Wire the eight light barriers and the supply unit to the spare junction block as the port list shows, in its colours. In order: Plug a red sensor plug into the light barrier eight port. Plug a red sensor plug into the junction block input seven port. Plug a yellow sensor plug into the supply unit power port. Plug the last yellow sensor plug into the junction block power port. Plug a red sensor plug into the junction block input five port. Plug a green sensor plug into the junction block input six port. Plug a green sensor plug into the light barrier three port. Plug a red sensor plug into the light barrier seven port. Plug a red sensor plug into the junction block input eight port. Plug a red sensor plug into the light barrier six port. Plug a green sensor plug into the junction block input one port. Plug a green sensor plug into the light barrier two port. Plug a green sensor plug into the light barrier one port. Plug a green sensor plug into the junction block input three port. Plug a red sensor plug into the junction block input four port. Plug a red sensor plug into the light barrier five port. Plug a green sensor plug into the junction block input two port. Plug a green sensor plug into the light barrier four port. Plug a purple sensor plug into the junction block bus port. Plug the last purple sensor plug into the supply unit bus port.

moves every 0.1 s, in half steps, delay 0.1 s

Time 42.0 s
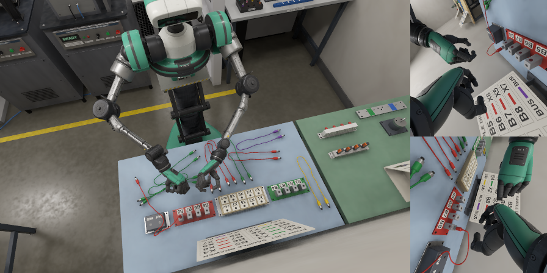C563 R453753305487568428599501484014t517526606i517567608m506543574r490540566l479539559e371713396 L492742304518517403598500518014t517473606i517432607m506457574r490460566l478461560e541716428

B522469441
B525465432
B527461426
R500498503 B528459423
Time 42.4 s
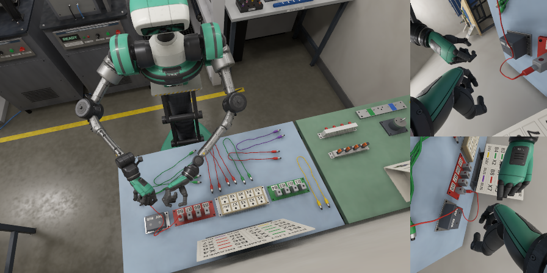C563 R410754295475568432594501466014t517526606i517567608m506543574r490540566l479539559e347713400 L448742286500518402600500500014t517473606i517432607m506457574r490460566l478461560e520716399

B527460423
B526462427
B524466434
B521471443
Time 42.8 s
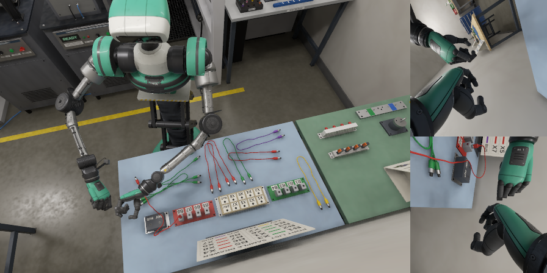C563 R362755294461569438585501447014t517526606i517567608m506543574r490540566l479539559e323713410 L396743277479518404598499479014t517473606i517432607m506457574r490460566l478461560e492716373

B517477455
B512484469
B506492484
hold
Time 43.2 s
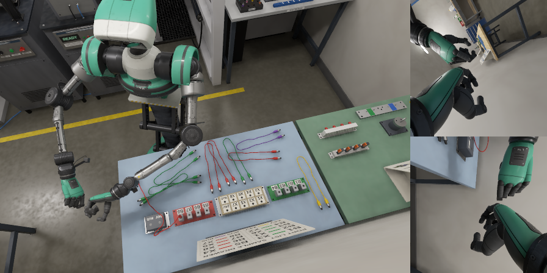C563 R339755297456569443579501439014t517526606i517567608m506543574r490540566l479539559e312713417 L372743277470518406595499470014t517473606i517432607m506457574r490460566l478461560e477716364

hold
hold
hold
hold
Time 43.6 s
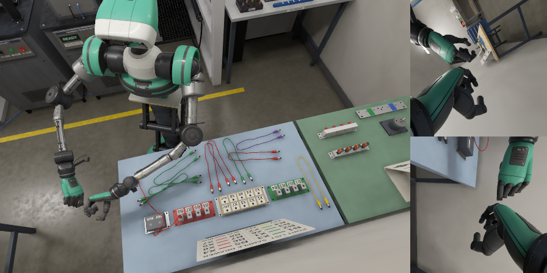C563 R340754297455568442579501439014t517526606i517567608m506543574r490540566l479539559e312713417 L373742278470517406595500470014t517473606i517432607m506457574r490460566l478461560e477716363

hold
hold
hold
L507498507506494500500
